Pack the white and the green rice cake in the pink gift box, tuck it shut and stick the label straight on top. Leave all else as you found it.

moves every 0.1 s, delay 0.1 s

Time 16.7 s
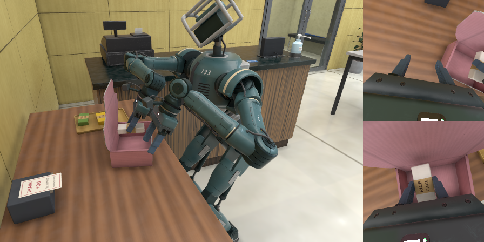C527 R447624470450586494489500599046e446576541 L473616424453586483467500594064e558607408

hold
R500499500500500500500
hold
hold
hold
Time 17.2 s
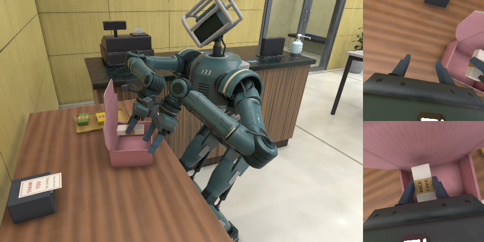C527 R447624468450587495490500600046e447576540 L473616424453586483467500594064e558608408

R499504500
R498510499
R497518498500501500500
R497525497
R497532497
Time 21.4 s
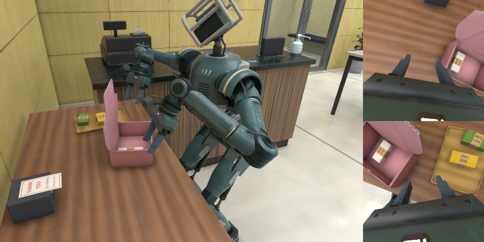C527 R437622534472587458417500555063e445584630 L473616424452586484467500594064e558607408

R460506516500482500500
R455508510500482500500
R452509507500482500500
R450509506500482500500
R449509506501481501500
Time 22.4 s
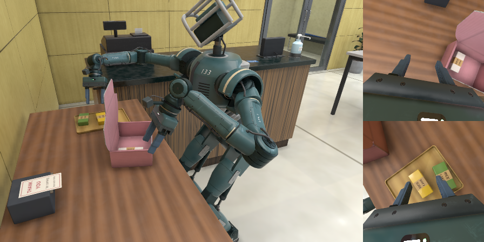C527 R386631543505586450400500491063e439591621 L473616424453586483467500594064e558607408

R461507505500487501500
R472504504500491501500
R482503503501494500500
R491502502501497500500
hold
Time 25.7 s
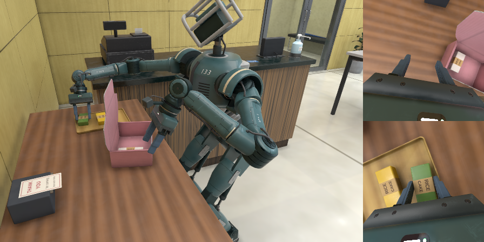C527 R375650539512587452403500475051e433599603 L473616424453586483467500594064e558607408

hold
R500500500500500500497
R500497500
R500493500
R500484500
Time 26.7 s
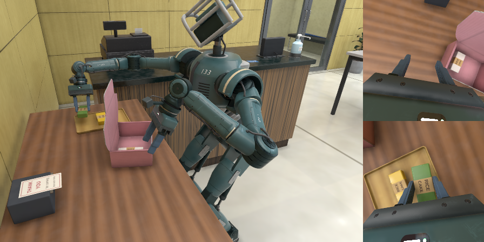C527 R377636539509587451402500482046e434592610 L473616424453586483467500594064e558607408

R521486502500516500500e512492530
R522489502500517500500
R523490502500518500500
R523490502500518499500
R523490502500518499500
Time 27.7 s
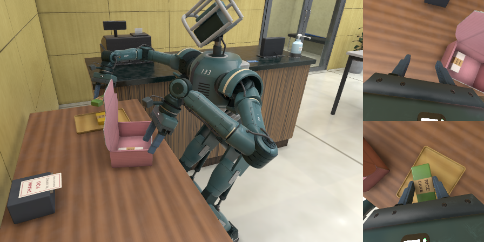C527 R401623541477587456411500546046e447586633 L473616424453586483467500594064e558607408

R523490503500519500500
R522490503500518500500
R520491503500516499500
R517493503500513499500
R512495502500509500500
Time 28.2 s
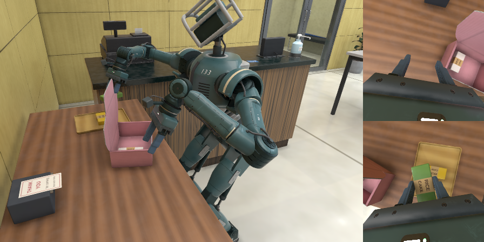C527 R413618543464587465430500572046e448584634 L473616424453586483467500594064e558607408

R508497501500506500500
R503498500
R501499500
hold
hold
hold
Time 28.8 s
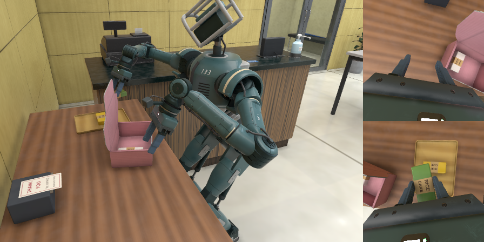C527 R416617543462587468436500577046e448584634 L473616424453586483467500594064e558607408

B500501499
B499504496
B497509491
B496515486
B494520482
B493523478
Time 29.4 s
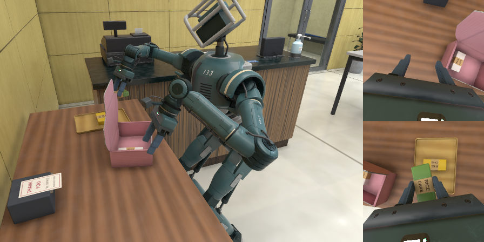C527 R420617544461587469439500579046e456584633 L473616422452586485470500595064e557607403

B493527475
B492531471
B491534469
B490535467
B491536466
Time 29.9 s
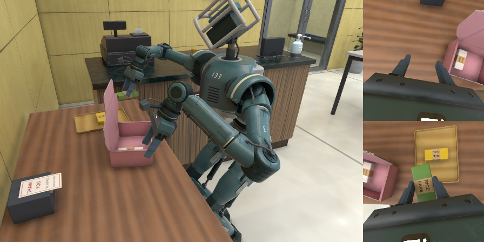C527 R433617545458587474448500585046e478584629 L472616418451586491481500598064e554607390

B491537465
B490537466
B490537466
B491535467
B491533469
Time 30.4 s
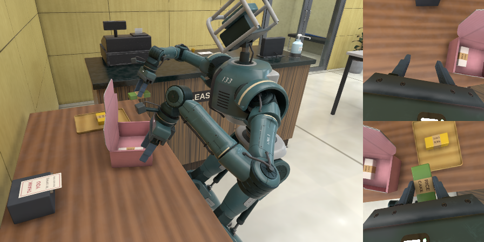C527 R448617544454587480459500591046e503584622 L470616413450586497494500600064e547607374

B492530472
B493527475
B494523479
B495518483
B496514487
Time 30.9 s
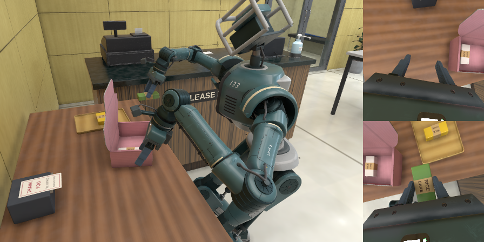C527 R458617541453587484468500595046e520584614 L468616409450586502503500600064e542607364

B497509491
hold
hold
hold
hold
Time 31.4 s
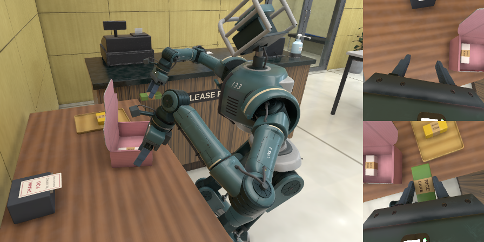C527 R460617541453587485469500595046e523584613 L468616409450586502504500600064e541607363

hold
R499500495
R497501488500501500500
R494503477500503500500
R491504468500504500500
R488505459500505500500
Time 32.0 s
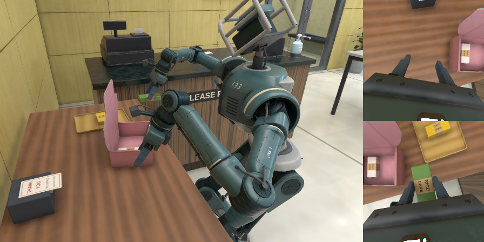C527 R458618534452587486472500596046e514583607 L468616409450586502504500600064e541607363

R487506453500506500500
R487506450500506501500e460492455
R487506449500506501500e464492452
R487505450500506501500e468495449
R487506451500506500500e473499450
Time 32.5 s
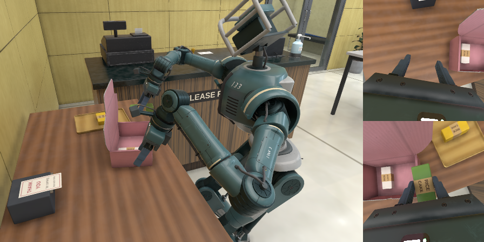C527 R451622508451587492482500598046e493579583 L468616409450586502504500600064e541607363

R488505456499505500500e480499455
R490504463499504501500
R493502475
R496501485500501500500
R498501493500501500500
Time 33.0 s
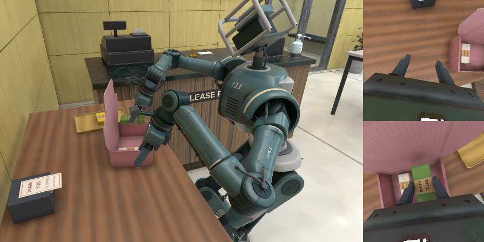C527 R445624489450587495490500599046e486579564 L468616409450586502504500600064e541607363

hold
hold
hold
hold
R500504500
R499509500
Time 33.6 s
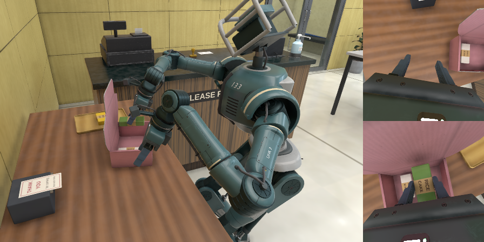C527 R445625488450587495491500600046e486580564 L468616409450586502504500600064e541607363

R498518500
R497526499
R498532499
R498535499
R499533500
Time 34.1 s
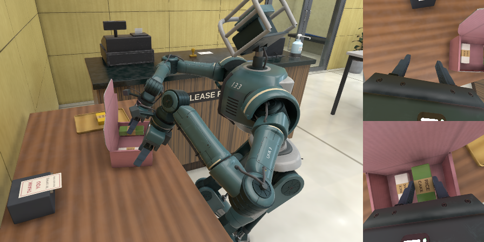C527 R444639487450587495491500600046e485587563 L468616409450586502504500600064e541607363

R500529500
R500521500
R500514500
R500508500
R500504500
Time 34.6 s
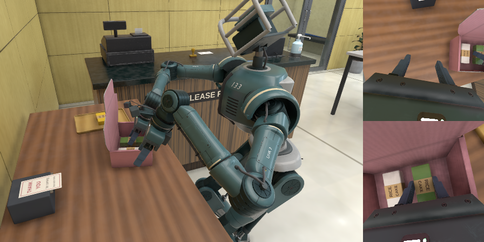C527 R443650487450587496491500600046e485593563 L468616409450586502504500600064e541607363

hold
hold
R501502500500500500516 L499499503500502500466
L497497506499505499500
R500501500 L494495512498509498500
L492493517497512497500
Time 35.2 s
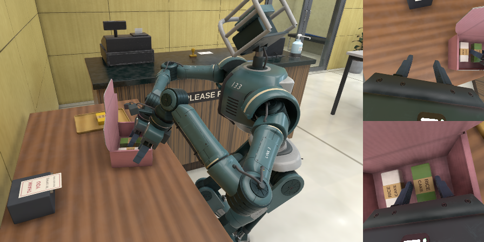C527 R444651487450587495491500600062e485593563 L467615412451587505512501599044e537607364

L490491521497515497500
L489490524497518497500e476489513
L489489525497519496500e477485513
R500499500 L489488525496519496500e477482514
R500497500 L489489525496518497500e479481514
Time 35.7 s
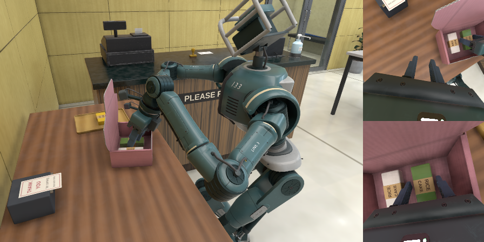C527 R444650487450586495491500600062e485593563 L461609424461591514543505590030e524601372

R500492500 L489490525497518497500e481479513
R501482500e500488502 L489490524497518496500e482479514
R502473501 L489489523497518496500e482478516
R503463501e501488503 L488489520497519497500e484479517
R504460503500499499500e502480504 L487492515497518497500e485485519
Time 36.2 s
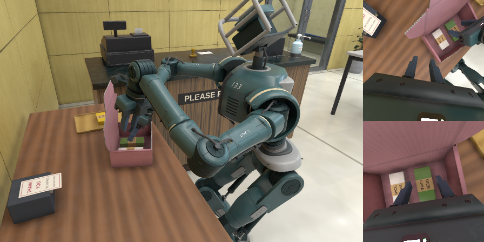C527 R445639487450586495491500600062e485588564 L454604437473594520571506570030e514590380

R504461505501495499500 L485494509497518497500
R503465508502492499497 L483495503497519497500e488489517
R502473512502488498500 L481497499498519497500e490489516
R500479515503485497497 L479497496498519498500e489483517
R500482516503483497500 L479497495497519498500e491482518
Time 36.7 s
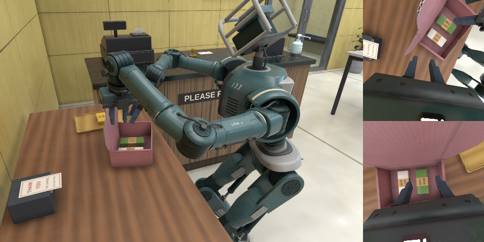C527 R446622493454588490473497596056e488578571 L445602438487597522591503541030e507583390

R499483517503482497497 L480497495497519498500e488484523
R500484517503482497500 L481498495498517498500e489488524
R499484517503482497497 L484498496498514498500
R500484517503482497500 L489498496498510499500
R500483517503482497497 L493499498499507500500
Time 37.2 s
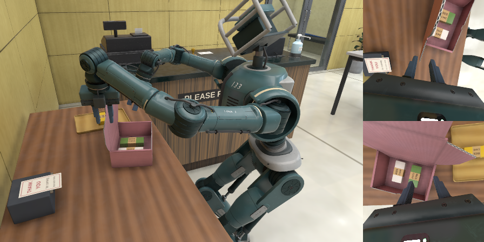C527 R446613502464591481443495582050e493576581 L436600436497598521599500513030e502576402

R500483517503482497500
R500484517503483497497
R500484517503483497500
R499485517504482497497
R495486514504482497500
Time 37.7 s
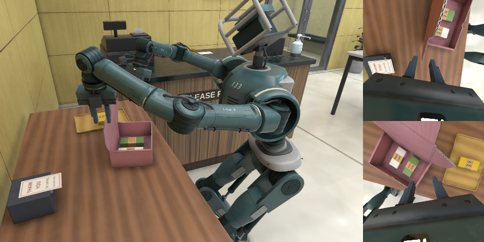C527 R446604511476594476419494558041e496575585 L435600435498598521599500510030e502576403

R492489511503482497497
R488492507503482497500
R484495504503482497497
R481497502503482498500
R480498501503482498497
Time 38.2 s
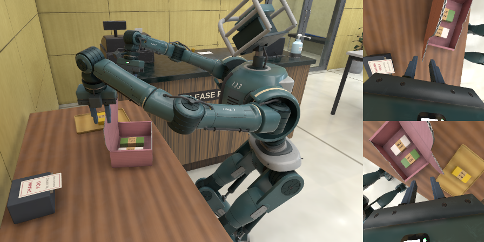C527 R438600515489596475404496527035e493574579 L435600435497598521599500510030e502576403

R480498501503482498500
R480498501503482498497
R482497502502484498500
R485497502502487499500
R490499501502491500500
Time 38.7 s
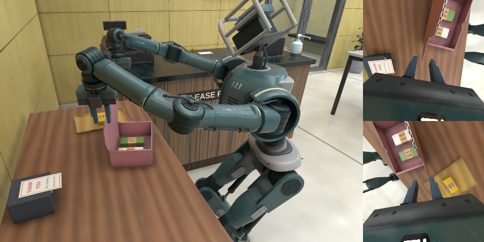C527 R429598516500598478400500497029e488571565 L435600435497598521599500510030e502576403

R494500500501494500500
hold
hold
hold
R499500500500500500500
hold
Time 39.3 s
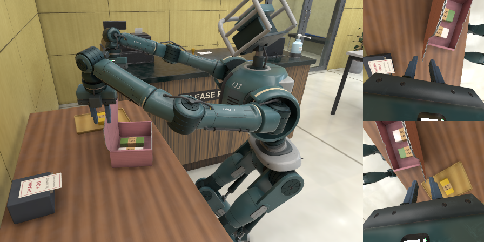C527 R427598516502598479400500492029e487571562 L435600435497598521599500510030e502576403

R500500500
hold
hold
R500503499 L499503501
R499508498 L499508502500500499500
R499516497 L499516503
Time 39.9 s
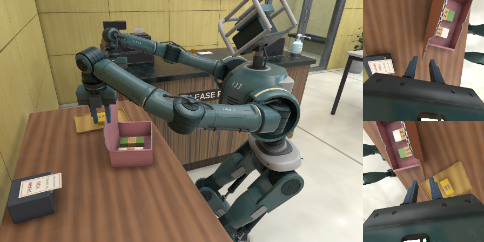C527 R427599515502598479400500492029e487572562 L435601436498598521599500510030e502576403

R499522495500500500497 L499522504500500500497
R500525494 L500525505500500500496
R501524495500500500497 L500523505
R500517497 L500517503500500500497
R500510498500500500497 L500510502
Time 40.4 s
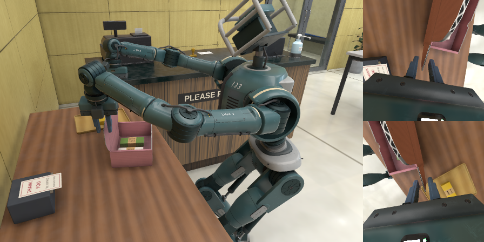C527 R427611513502598479400500492023e486578564 L435613438498598520599499510023e502583401

R500505499 L500504501500500500497
R500502500500500500497
L500500500500500500497
R500499500500500500497
L500500500500500500497
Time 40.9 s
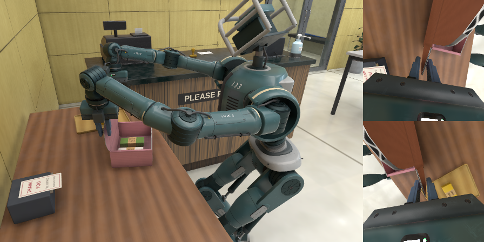C527 R427613513502598479400500492014e486578564 L435614438498598520599500510017e502583401

R500500500500500500497
L500500500500500500497
R500500500500500500497
L500500500500500500497
R500500500500500500497
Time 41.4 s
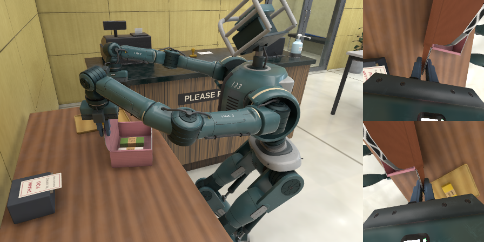C527 R427613513502598479400500492006e486578564 L435614438498598520599500510007e502583401

L500500500500500500497
hold
hold
hold
R501500500500502500500 L500500500500498500500
R502500500500504500500 L501500500500495500500
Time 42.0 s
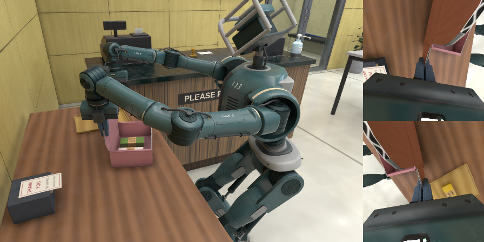C527 R427613513501598479400500493002e486578564 L435614438498598520599499511002e502583401

R503500500500508500500 L503500501500491500500
R504500499500512500500 L504500501500488500500
R505500499500515500500 L505500502500485500500
R506500499500517500500 L506500502500483500500
R507500498500518500500 L506500503500482500500
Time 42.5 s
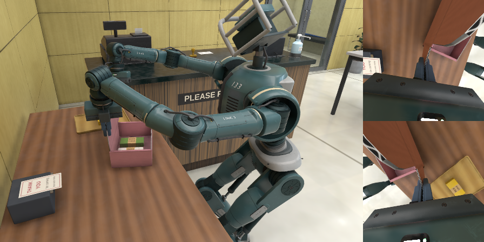C527 R429613513496598479401500516002e488579569 L437614439493598519594500534002e504585396

R506500498500519500500 L506500503500482500500
R506500498500519500500 L505500503501482500500
R506500497500518500500 L505500504501482500500
R506500497500518500500 L505500504500482500500
R505500496500518500500 L505500505500481500500
